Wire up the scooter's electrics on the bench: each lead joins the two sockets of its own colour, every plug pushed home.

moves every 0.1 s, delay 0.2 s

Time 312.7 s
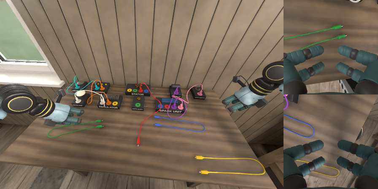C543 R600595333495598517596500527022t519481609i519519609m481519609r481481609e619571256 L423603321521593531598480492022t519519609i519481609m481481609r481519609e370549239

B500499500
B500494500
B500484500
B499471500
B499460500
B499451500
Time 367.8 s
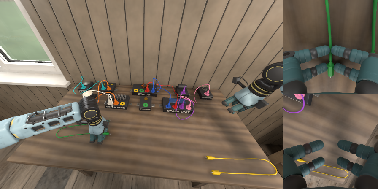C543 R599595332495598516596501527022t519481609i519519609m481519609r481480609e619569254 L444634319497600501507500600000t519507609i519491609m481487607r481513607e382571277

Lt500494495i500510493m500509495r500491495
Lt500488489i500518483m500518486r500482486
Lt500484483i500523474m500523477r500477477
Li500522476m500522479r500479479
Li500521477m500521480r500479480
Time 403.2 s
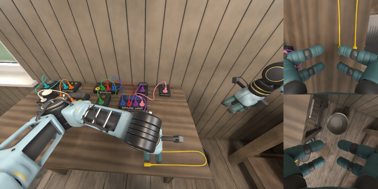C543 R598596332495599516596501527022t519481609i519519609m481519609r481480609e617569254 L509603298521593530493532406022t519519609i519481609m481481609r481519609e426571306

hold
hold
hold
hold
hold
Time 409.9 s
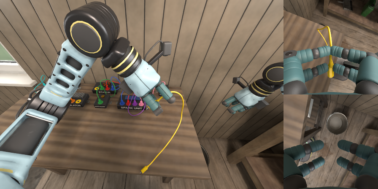C543 R599596332495599516596501527022t519481609i519519609m481519609r481480609e619569254 L512549304565576502526481405000t519504607i519494607m481489606r481511606e424564307

L498424502492492481500
L498435502493494483500
L499447501494495486500
L499461501495497490500
L499474500497498493500
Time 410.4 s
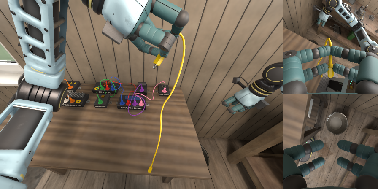C543 R599596332495599516596500527022t519481609i519519609m481519609r481480609e619569254 L512517306582557503529463412000t519504607i519494607m481489606r481511606e427551308

L498485500
hold
hold
L499500499500499499500
hold
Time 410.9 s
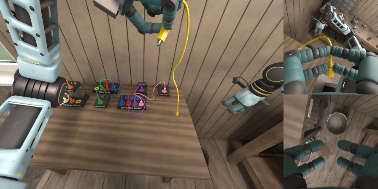C543 R599596332495599516596501527022t519481609i519519609m481519609r481480609e619569254 L512507306586550503528457414000t519504607i519494607m481489606r481511606e428547308

hold
hold
hold
hold
B500501500
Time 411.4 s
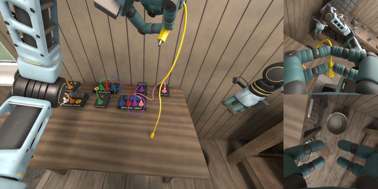C543 R599596332495599516596501527022t519481609i519519609m481519609r481480609e619569254 L512508306587550504529457414000t519504607i519494607m481489606r481511606e428547308

B500506500
B500515500
B500525500
L493499499 B500535500
B500543500
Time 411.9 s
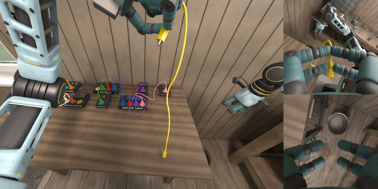C543 R598596332494598516596501527022t519481609i519519609m481519609r481480609e619569254 L512508306586550504529457414000t519504607i519494607m481489606r481511606e427547308

B500550500
B500556501
B500561501
B500565500
B500568500
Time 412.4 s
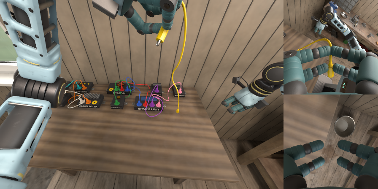C543 R598596332495598516596501527022t519481609i519519609m481519609r481480609e622569253 L512508306587550504529457414000t519504607i519494607m481489606r481511606e430547308

B500569500
B500569501
B500567501
B500564500
B500559500
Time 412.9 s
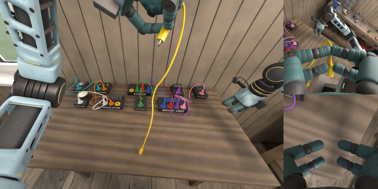C543 R599596332495599516596500527022t519481609i519519609m481519609r481480609e623569253 L512508306587550504529457414000t519504607i519494607m481489606r481511606e432547308

B500554500
B500548500
B500540500
B500531501
B500522501
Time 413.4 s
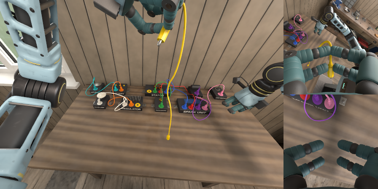C543 R599595332495599516596500527022t519481609i519519609m481519609r481480609e622569253 L512507306587549504528457414000t519504607i519494607m481489606r481511606e431547308

B500513500
hold
hold
hold
hold
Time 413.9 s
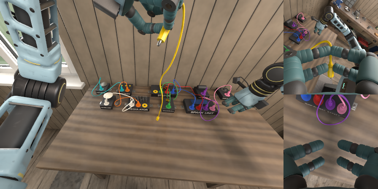C543 R599595332495599516596500527022t519481609i519519609m481519609r481480609e620569253 L512508306587549504528457414000t519504607i519494607m481489606r481511606e429547308

hold
hold
hold
hold
hold
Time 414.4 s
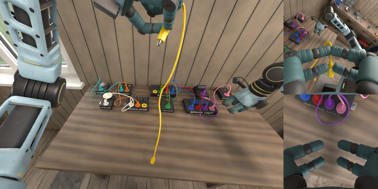C543 R599596332495599516596500527022t519481609i519519609m481519609r481480609e620569254 L512508306587550504529457414000t519504607i519494607m481489606r481511606e428547308

L499505504
L500512511
L502524523501499500500
L504534534502498500500
L505544544505496500500
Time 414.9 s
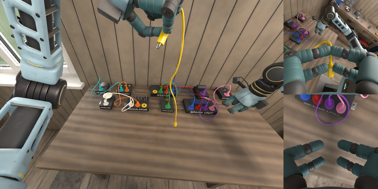C543 R599596332495599516596501527022t519481609i519519609m481519609r481480609e619569254 L513510309587550504529457414000t519504607i519494607m481489606r481511606e428548308

L506550550507494500500
L506553552509492499500
L506554553510491499500
L505554553511490499500
L506553553512490499500
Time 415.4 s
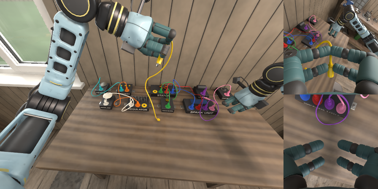C543 R599596332495599516596501527022t519481609i519519609m481519609r481480609e619569253 L515530329586548514535464413000t519504607i519494607m481489606r481511606e424562307

L506553552513489498500
L506552552513489498500
L505552552513489497500
L505552552513489497500
L505553552514489497500
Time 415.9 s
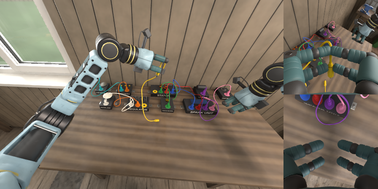C543 R599596332495599516596501527022t519481609i519519609m481519609r481480609e619569253 L518553353584542535547478414000t519504607i519494607m481489606r481511606e422577303

L506553552514489496500
L506553551513490496500e514520492
L506554551512490496500
L505557549511491497500
L505559546510492497500
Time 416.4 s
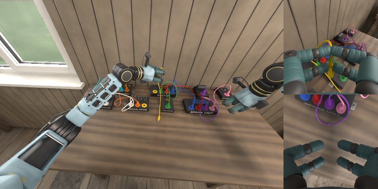C543 R599596332495599516596500527022t519481609i519519609m481519609r481480609e619569253 L521576377579530553558491419000t519504607i519494607m481489606r481511606e426588299

L505558540509494497500
L504554534507495498500
L501542526
L500529518
L499515510
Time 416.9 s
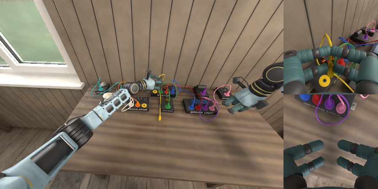C543 R599596332495599516596500527022t519481609i519519609m481519609r481480609e619569253 L524601395575520563564499423000t519504607i519494607m481489606r481511606e436592298

L499506504
hold
hold
hold
hold
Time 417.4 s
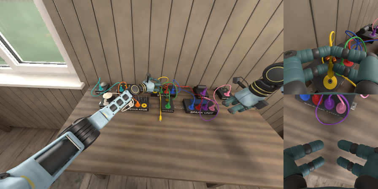C543 R599596332495599516596500527022t519481609i519519609m481519609r481480609e619569253 L524607399574519564565500424000t519504607i519494607m481489606r481511606e443591298

hold
L499498498
L499497497
hold
hold
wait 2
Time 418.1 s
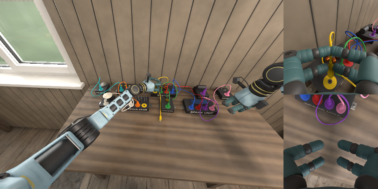C543 R599596332495599516596501527022t519481609i519519609m481519609r481480609e619569253 L524606399574519564566500424000t519504607i519494607m481489606r481511606e442591298

L499503499
L498507499501500499500
L498509500
L499509500501500499500
L499509499
L499509499
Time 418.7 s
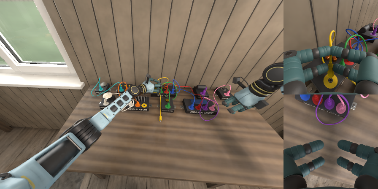C543 R599596332495599516596501527022t519481609i519519609m481519609r481480609e619569253 L524609399574518564565500424000t519504607i519494607m481489606r481511606e444592297

L499507499
L500506499
L500505499
L500505499
L498505499
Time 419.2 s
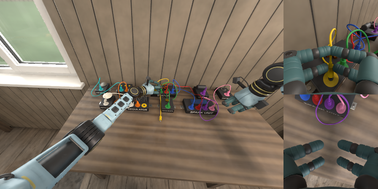C543 R599596332495598516596501527022t519481609i519519609m481519609r481480609e619569253 L524612399574518564565500424000t519504607i519494607m481489606r481511606e447593296

L498505498
L496507497
L495509496
L494511495
L494513495
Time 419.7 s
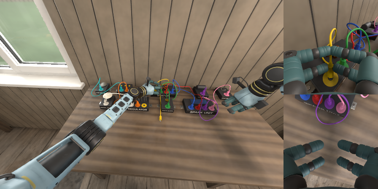C543 R599596332495598517596501527022t519481609i519519609m481519609r481480609e619569254 L524613400574518564565500424000t519504607i519494607m481489606r481511606e448592297

L494515496
L495516497
L496516498
L496515498
L497515498
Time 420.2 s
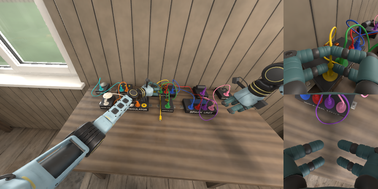C543 R599596333495598517596500527022t519481609i519519609m481519609r481480609e619569256 L523615400574517564565501424000t519504607i519494607m481489606r481511606e448594297

hold
hold
L498514499i500521476
hold
hold
hold
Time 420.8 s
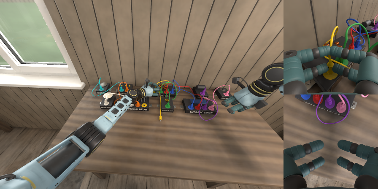C543 R599596333495598517596500527022t519481609i519519609m481519609r481480609e619569256 L523615400574518564565501424000t519504607i519494608m481489606r481510606e448594297

R497503509500502501500 L498508499t500488489i500519479m500519482r500482484
R495506514501506503500 L499504499501500500500t500498495i500508490m500510492r500491493
R495507518505516508500 L499501499t500510501i500493499m500497500r500504501
R496507518508527512500 L499499498t500515502i500487501m500492502r500509503
R497507519509533516500 L499498498t500515503i500485502m500491503r500510504
R495508519508532516500 L499496498i500489502m500492503r500509504
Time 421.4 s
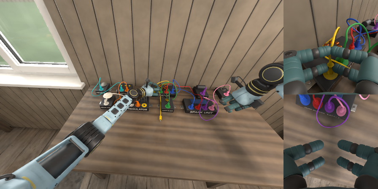C543 R598597336493598519598504520022t519481609i519519609m481519609r481480609e618570256 L523615399574518565565501424000t519507606i519494607m481488606r481511606e447594296

R493509519506522512500 L497496496t500503501i500496501m500497502r500504502
R491509519 L495497495t500499500r500501500
R492507513 L491498494m500501500r500499499e485503499
L488495491
L483486486r500499500
